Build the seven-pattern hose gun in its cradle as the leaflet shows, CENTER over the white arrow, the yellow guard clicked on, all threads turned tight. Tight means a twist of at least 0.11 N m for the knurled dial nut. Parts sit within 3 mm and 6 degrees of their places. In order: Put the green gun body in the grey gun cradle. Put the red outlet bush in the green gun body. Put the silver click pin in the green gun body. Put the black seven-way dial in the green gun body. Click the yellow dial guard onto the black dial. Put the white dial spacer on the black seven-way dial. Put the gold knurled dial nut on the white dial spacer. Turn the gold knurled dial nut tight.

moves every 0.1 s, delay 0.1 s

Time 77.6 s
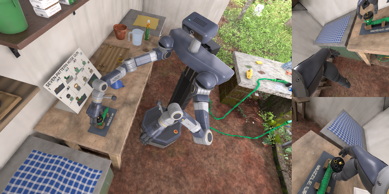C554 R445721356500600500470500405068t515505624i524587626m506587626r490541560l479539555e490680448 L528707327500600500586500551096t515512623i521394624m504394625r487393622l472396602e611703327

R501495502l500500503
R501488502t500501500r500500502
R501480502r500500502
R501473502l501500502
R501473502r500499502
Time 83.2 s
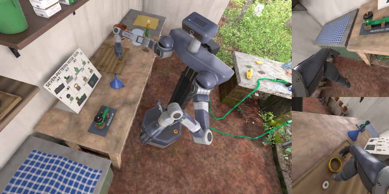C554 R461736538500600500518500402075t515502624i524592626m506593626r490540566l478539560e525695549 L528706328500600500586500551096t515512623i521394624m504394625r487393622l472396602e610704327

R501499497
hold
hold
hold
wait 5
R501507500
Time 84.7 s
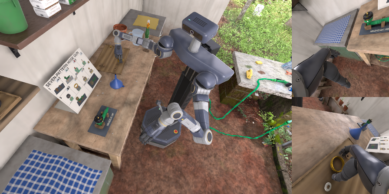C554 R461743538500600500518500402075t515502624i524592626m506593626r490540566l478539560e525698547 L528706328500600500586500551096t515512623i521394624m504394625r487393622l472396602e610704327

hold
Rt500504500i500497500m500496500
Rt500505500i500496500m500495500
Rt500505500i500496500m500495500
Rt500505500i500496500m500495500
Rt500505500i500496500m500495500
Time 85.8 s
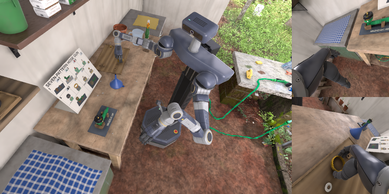C554 R461744538500600500518500402056t515511624i524582626m506582626r490540566l478539560e525698547 L528706328500600500586500551096t515512623i521394624m504394625r487393622l472396602e610704327

Rt500511499i499498499m500497499r500500498l501500498
Rt501517498i499496499m500495498r500500497
Ri500494500r500500497l501500497
Rt501515499i500491500m500491499r500500497
Rm500491499r500500497l501500497
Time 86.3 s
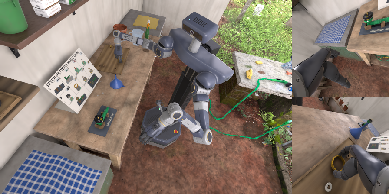C554 R461744538500600500518500402053t515513624i524582625m506582625r490540563l479539558e525698547 L528706328500600500586500551096t515512623i521394624m504394625r487393622l472396602e610704327

Rr500500497
hold
R501497500i499493499r500500497l500500498
R501488500
R501477498e500489504
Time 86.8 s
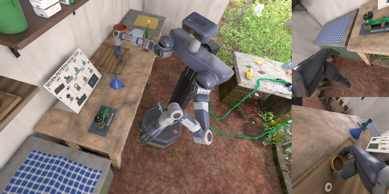C554 R461743538500600500518500402053t515512625i524580626m506580625r491540559l479539554e525698547 L528706328500600500586500551096t515512623i521394624m504394625r487393622l472396602e610704327

R500472488500502500500r499501499l500501499e501491504
R499472475500504500500e501497502
R497474464500505500500e501501500
R496475457500506500500r500501499l500501499
R495475453499507500500
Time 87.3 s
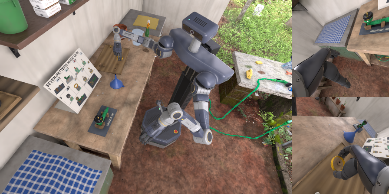C554 R460730528500600501513501401053t515512625i524580625m506580625r490540558l479540552e526695549 L528706328500600500586500551096t515512623i521394624m504394625r487393622l472396602e610704327

R495475452499507500500
R496476453499507500500r500502499l500501499e490498496
R496476454500507500500e488495496
R495475454500507500500e484494495
R495476453499507500500e482493494
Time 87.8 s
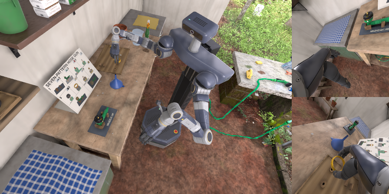C554 R458716502500600501500501400053t515512625i524580625m506580625r490542556l478542551e521695546 L528706328500600500586500551096t515512623i521394624m504394625r487393622l472396602e610703327

R495478453499508500500e480491492
R495480453500508501500e479490490
R496485452500507501500e478492488
R496489450499507500500e476493485
R495494449499507500500e475493482
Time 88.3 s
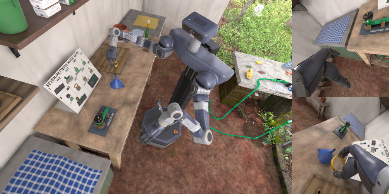C554 R455705475500600501486501401053t515512625i524580625m506580625r490543556l478542551e510690541 L528707328500600500586500551096t515512623i521394624m504394625r487393622l472396602e610704327

R494498448500507501500e475493480
R494500448500507501500e475493478
R495500448499507500500e475493475
R495499448499507500500e475492472
R495500449500507501500e476491470
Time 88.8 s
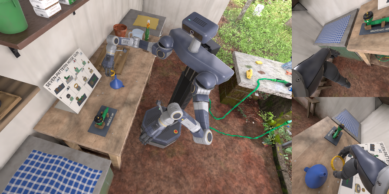C554 R453704445500600500473500404053t515512625i524580625m506580625r490543556l478542551e496686529 L528707328500600500586500551096t515512623i521394624m504394625r487393622l472396602e610704327

R495501449500507501500e477490467
R494501448499507501500e478491463
R494502448499507501500e480490461
R494502449500507500500
R494501449500507500500
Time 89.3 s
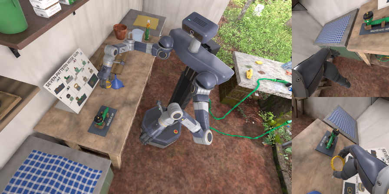C554 R451705416500600500460500408053t515512625i524580625m506580625r490543556l478542551e484680509 L528707328500600500586500551096t515512623i521394624m504394625r487393622l472396602e610704327

R494501449500507501500
R494501449499508501500
R494502449499508501500e495489451
R494502449500507501500e499488449
R494501450500507501500e503491445
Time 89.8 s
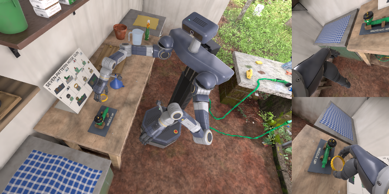C554 R448706386500600500448500415053t515512625i524580625m506580625r490543556l478542551e480674483 L528707328500600500586500551096t515512623i521394624m504394625r487393622l472396602e611703327

R494501450500507501500e508491443
R494503452500507501500e513491444
R495508462499506501500
R496515475499504501500
R497518489500502500500
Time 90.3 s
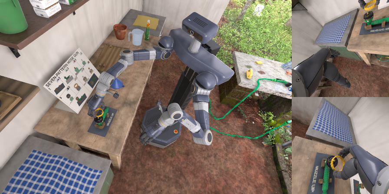C554 R446708359500600500438500422053t515512625i524580625m506580625r490543556l478542551e486670454 L528707327500600500586500551096t515512623i521394624m504394625r487393622l472396602e610704327

R499518499
R500511503
hold
hold
hold
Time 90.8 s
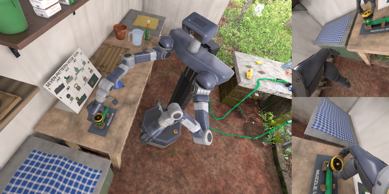C554 R446715356500600500436500423053t515512625i524580625m506580625r490543556l478542551e488673450 L528707328500600500586500551096t515512623i521394624m504394625r487393622l472396602e610704327

hold
R500500502
R500500503
hold
hold
hold
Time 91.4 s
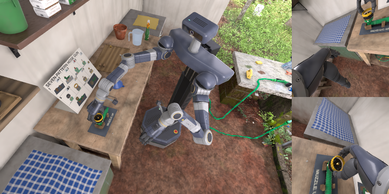C554 R445715356500600500436500423053t515512625i524580625m506580625r490543556l478542551e487673451 L528707327500600500586500551096t515512623i521394624m504394625r487393622l472396602e611704327

R501499502
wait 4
R502500504496500504500
R503501505493500507500
R502502507493500506500
R503502506493500505500
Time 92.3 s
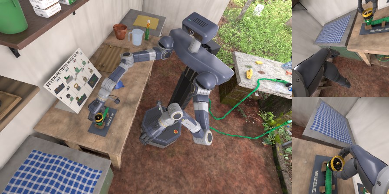C554 R446716357493599492437490423053t515512625i524580625m506580625r490543556l478542551e484676458 L528707328500600500586500551096t515512623i521394624m504394625r487393622l472396602e611704327

R503502503
R502503501499500501500
R500502500
R499500499
R499499499
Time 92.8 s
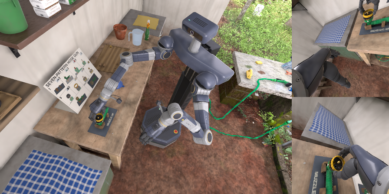C554 R446717357490599489437485424053t515512625i524580625m506580625r490543556l478542551e484678461 L528707327500600500586500551096t515512623i521394624m504394625r487393622l472396602e611704327

R499500500
R499500500502500498500
R499501500504500496500e503491487
R499501500506500495500
R500502501507500494500
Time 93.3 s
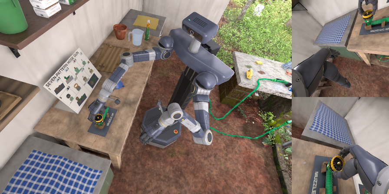C554 R445718357494600493437491423053t515512625i524580625m506580625r490543556l478542551e485676458 L528707328500600500586500551096t515512623i521394624m504394625r487393622l472396602e611704327

R501502501505500496500
R501503501502500498500
R501502502501500499500t500516498m500493499
hold
hold
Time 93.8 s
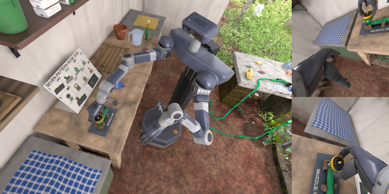C554 R445719357500600500436500423053t515512625i524581625m506581626r490543556l478542551e487675452 L528707327500600500586500551096t515512623i521394624m504394625r487393622l472396602e611704327

R501502502t501520497i499490499m500490498
R500506502t502534492i498483498m500484496r500500501l501500501
R500508502t504544486i498478496m500478493
R501511502t504544486r499500500
R500514502t504545485i497476495m499477493
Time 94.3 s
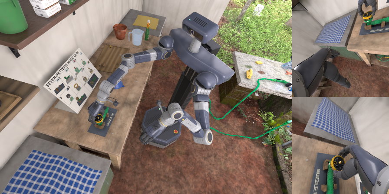C554 R445720357499600500437499423051t515514624i525580625m507580625r490543557l479542552e487675452 L528706328500600500586500551096t515512623i521394624m504394625r487393622l472396602e611704327

R500517502l500500499
Rr500501499
hold
hold
R500509503
R500503503
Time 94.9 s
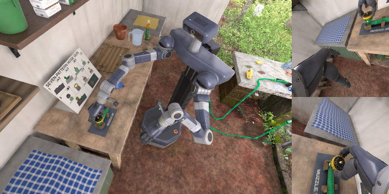C554 R446720356499600499437499423051t514514624i524580625m505580625r490543556l478542551e487676452 L528707328500600500586500551096t515512623i521394624m504394625r487393622l472396602e610704327

R500498502
R500494502
R501494503
hold
hold
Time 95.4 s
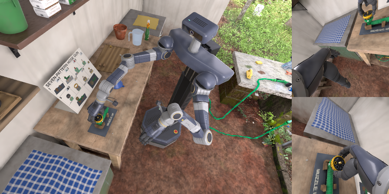C554 R445719357500600500436500423051t514513624i524580625m505580625r490543556l478542551e487675452 L528707327500600500586500551096t515512623i521394624m504394625r487393622l472396602e610704327

hold
hold
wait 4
R501502501
R501505501t503535491i498483497m500483496
R501504502t501512499i499494500m500494499
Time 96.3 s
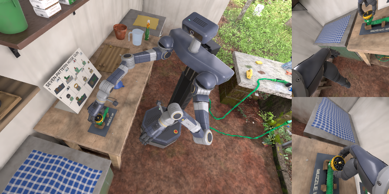C554 R445720357500600500436500423051t514513624i524580625m505580625r490543556l478542551e487675452 L528707327500600500586500551096t515512623i521394624m504394625r487393622l472396602e611704327

Rt500499500i500501500m500501500
Rt500498500i500502500m500502500
Rt500497500i500503500m500503500
Rt500497500i500503500m500503500
Rt500489499i500511500m500511500r500498503l500498504
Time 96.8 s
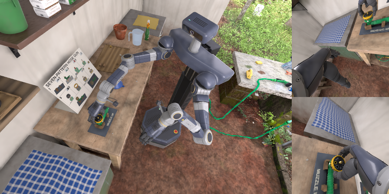C554 R445720357500600500436500423058t515510624i524583625m505583625r490543556l478542551e487676452 L528707327500600500586500551096t515512623i521394624m504394625r487393622l472396602e611704327

Rt500492500i500508500m501508500r500499503l500499503
Rt500496500i500503500m501503500r500498506l501498506
Rm501499500r500499504l501500503
R501498501l500500503
R501492501t501501500r500500502l500500502
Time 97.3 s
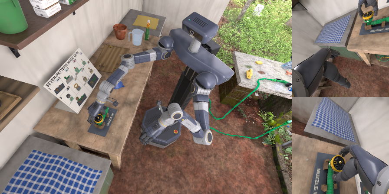C554 R445720357500600500436500423073t514502624i524590625m506590625r490541562l479540557e487676452 L528707327500600500586500551096t515512623i521394624m504394625r487393622l472396602e611704327

R501485502r500500502
R501477502r500500502
R500472502r500500502l501500501
R501476501
R501484501
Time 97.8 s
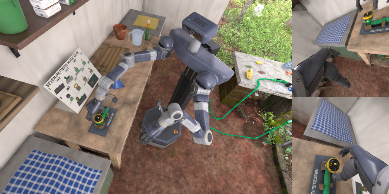C554 R445709357500600500436500423072t515503624i524590626m506590625r490541565l479540559e487670451 L528707328500600500586500551096t515512623i521394624m504394625r487393622l472396602e611704327

R501492501
hold
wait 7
Rt500499500i499502500m500496499
Rt500495500i497507500m499481492
Rt500489500i494512499m499460474
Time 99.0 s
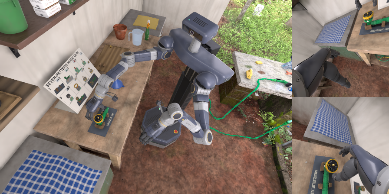C554 R445707357500600500436500423072t515503624i524591626m506589625r490541565l479540559e488669450 L528707327500600500586500551096t515512623i521394624m504394625r487393622l472396602e611704327

Rt500487499i493512498m500461459
Rm503478461
Rt500496499
hold
Rm500500498
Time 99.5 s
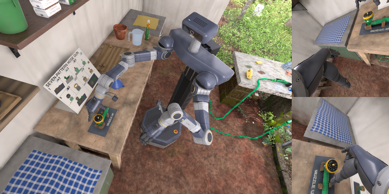C554 R445707357500600500436500423071t515489623i516606624m506544577r490541565l479540559e488669450 L528707327500600500586500551096t515512623i521394624m504394625r487393622l472396602e611704327

Rm500500499
hold
R502499508t500508502i499486502e496499507
R503499519500498500500t500512501i499482498e492501521
R503498533500497500500t500511501i500485495e488505535
R505498545500496499500t500509498i501488485e487507546
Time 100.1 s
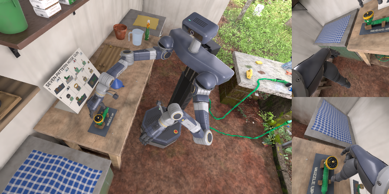C554 R446707362499600500438500422053t515498625i515589623m506544575r490541565l479540559e485669455 L528707327500600500586500551096t515512623i521394624m504394625r487393622l472396602e611704327

R506497552500495499500t500509493i501489486e489507551
R506498554500495500500t500512485i501490490e494510554
R506498554500495500500t501511485i501491497e498510551
R507497553500494499500t501511489i501497499e502508549
R507498553500494499500t500506497i500499499e506509548
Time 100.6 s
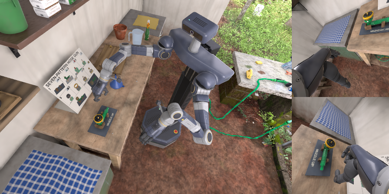C554 R447706390499600500445499416027t516515609i517572608m506544575r490541565l479540559e479674484 L528707328500600500586500551096t515512623i521394624m504394625r487393622l472396602e610703327

R506497554500495499500t500505499i501493498m500500498r500500499l500500499e509509545
R506498554501495499500t500501499i500498500m500499500r500499501l500499501e512511542
R506498554501494499500t501503499e515510541
R506498553500494499500m500500501r500500501e518510540
R506497553500495500500t500506498i501494498m500501499r500500499l500501499e520510537
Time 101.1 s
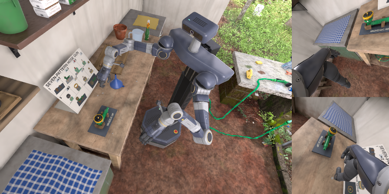C554 R449705419500600500454500411019t517522607i517570607m506543574r490540566l479539560e484679510 L528707328500600500586500551096t515512623i521394624m504394625r487393622l472396602e611704327

R506498554501495500500t500501500i500500501m500501500r500501500l500501500e522509535
R506498553500495499500i500502501e524508533
R506499553500495499500
R506499553501494500500
R507499552501494500500r500499500
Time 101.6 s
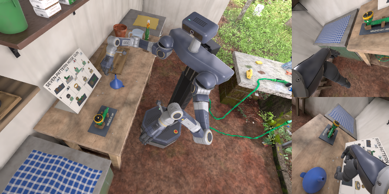C554 R451704449499600500463499407018t517524606i517570608m506544574r490541566l478540560e497685530 L528706328500600500586500551096t515512623i521394624m504394625r487393622l472396602e611704327

R507499552500495499500e525506521
R506501552500495499500e525505519
R506502552500495500500e524505516
R506505552501495500500e523506514
R507509551501495499500e521506511
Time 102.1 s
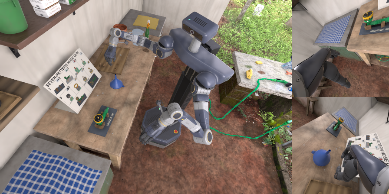C554 R453705478499600499472499404018t517524606i517570608m506544574r490540566l478540560e512689543 L528706328500600500586500551096t515512623i521394624m504394625r487393622l472396602e610703327

R506514549500495499500e520507509
R506517548500495500500
R506519548501494500500
R506519548501494500500
R506519548501495500500e512500505
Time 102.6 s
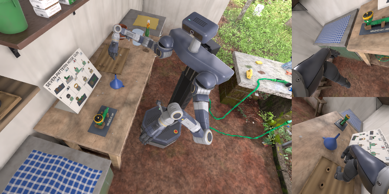C554 R455714505500600500483499402018t517524606i517570608m506544574r490540566l478540560e523694548 L528706328500600500586500551096t515512623i521394624m504394625r487393622l472396602e610704327

R506519548501495500500e510497505
R506519548500495500500
R506519548500495500500
R506519549501495500500
R506519548501495500500
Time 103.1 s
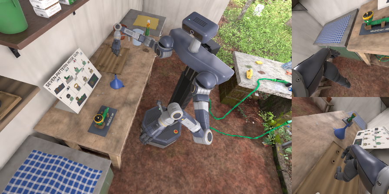C554 R457725533500600499492499400018t517524606i517570608m506544574r490540566l478540560e528694550 L528706328500600500586500551096t515512623i521394624m504394625r487393622l472396602e610704327

R506519547501495500500
R506518546501494500500e486484499
R505518536e486487498
R503517519501498500500e490496496
R501513506e495501497
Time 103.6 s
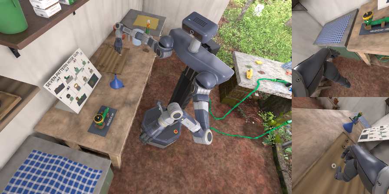C554 R459736556500600499500499400018t517524606i517570608m506544574r490540566l478540560e522688550 L528706328500600500586500551096t515512623i521394624m504394625r487393622l472396602e610704327

hold
R501500499
hold
hold
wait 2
R501499498
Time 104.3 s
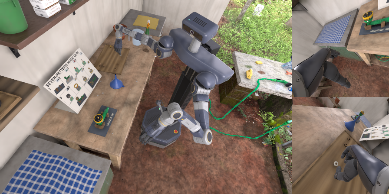C554 R458739556500600500501500400018t517524606i517570608m506544574r490540566l478540560e521689549 L528706328500600500586500551096t515512623i521394624m504394625r487393622l472396602e610704327

hold
hold
hold
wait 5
R502507500
R502515499
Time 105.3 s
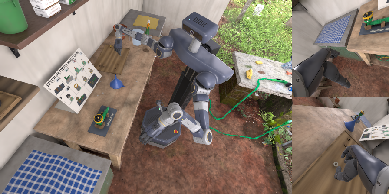C554 R458739556500600500501500400018t517524606i517570608m506544574r490540566l478540560e521689549 L528706328500600500586500551096t515512623i521394624m504394625r487393622l472396602e610704327

R501517499
R501513500
R501507500
hold
hold
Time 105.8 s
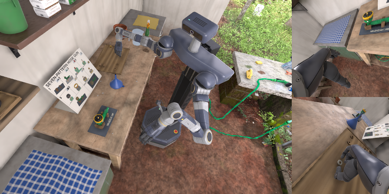C554 R458746556500600500501500400018t517524606i517570608m506544574r490540566l478540560e520692548 L528706328500600500586500551096t515512623i521394624m504394625r487393622l472396602e610704327

Rt500504500i500496500
Rt500505500i500495500
Ri500495500
Ri501495500
Rt501501500i501495500
Rt501502500i501495500
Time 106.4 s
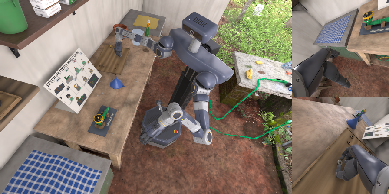C554 R458746556500600500501500400010t517529607i518564608m506544574r490540566l478540560e520692548 L528706328500600500586500551096t515512623i521394624m504394625r487393622l472396602e610704327

Rt500503500i500495500
Rt500504500i500495500
Rt500499499i500499499
Rt500502498i501497497m500500499r500501499l500500499
Rt500503498i501496497m500500497r500500497l501500497
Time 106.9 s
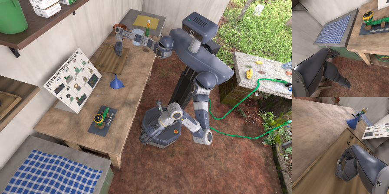C554 R458746556500600500501500400006t518531607i518559609m506544574r490540566l478540560e520692548 L528706328500600500586500551096t515512623i521394624m504394625r487393622l472396602e610704327

hold
Rm500500497r500500497l501500497
Rm500500497r500500497
Rm500500497r500500497l500500498
R501498499
